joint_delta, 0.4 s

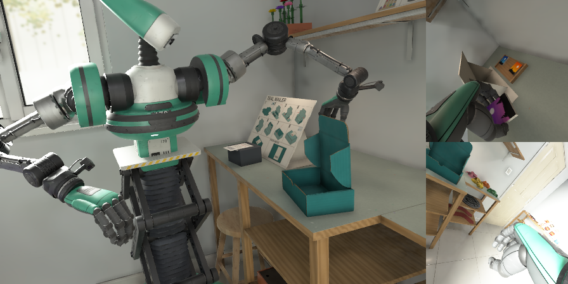R joints -7 69 -4 126 79 -35 -21, 432 -202 91, 22 22 -95, 65 69 31, 20, tips 15 29 124, 21 64 125, 4 64 125, -13 65 122, -27 67 110. L joints 7 121 -37 91 106 -96 144, 215 633 169, -12 -9 -99, 94 -32 -9, 51, tips 15 -14 124, 21 -80 125, 4 -80 125, -12 -80 122, -28 -78 109. Torso joints 242. Base. Camera 1078 -242 422, -90 38 -23, 41 91 -9

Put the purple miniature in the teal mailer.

R501500500500501500500501t500500500i500499500m500500500r500500500l500500500 L658642482784555514497486t500483498i500510499m500504499r500502500l500500500 B500500500
